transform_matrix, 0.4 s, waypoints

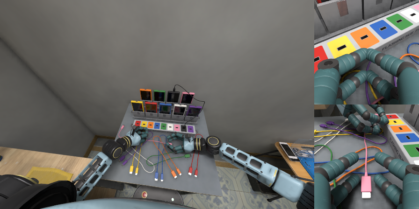R 374 -29 35, 9 94 -34, 100 -9 0, 21, tips 19 -18 131, 19 19 131, -19 18 131, -19 -18 131. L 423 122 30, 72 -46 -52, -54 -84 0, 0, tips 19 5 128, 19 -4 130, -19 -5 130, -19 4 130. Base. Camera 130 10 621, 66 8 -74, 13 -99 0
right matrix: 0.029 0.996 0.086 0.374 0.337 -0.091 0.937 -0.029 0.941 0.002 -0.338 0.035; gripper: 0.021; thumb: 0.019 -0.018 0.131; index: 0.019 0.019 0.131; middle: -0.019 0.018 0.131; ring: -0.019 -0.018 0.131
left matrix: 0.434 -0.540 0.721 0.423 -0.279 -0.842 -0.462 0.122 0.856 -0.001 -0.516 0.030; gripper: 0.000; thumb: 0.019 0.005 0.128; index: 0.019 -0.004 0.130; middle: -0.019 -0.005 0.130; ring: -0.019 0.004 0.130
base: 0.000 0.000 0.000

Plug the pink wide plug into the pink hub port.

right matrix: 0.029 0.996 0.086 0.374 0.338 -0.090 0.937 -0.029 0.941 0.002 -0.339 0.027; middle: -0.019 0.019 0.131; ring: -0.019 -0.019 0.131
left matrix: 0.434 -0.540 0.721 0.423 -0.279 -0.842 -0.462 0.122 0.857 -0.001 -0.516 0.030; thumb: 0.019 -0.029 0.100; index: 0.019 0.043 0.075; middle: -0.019 0.042 0.077; ring: -0.019 -0.043 0.076
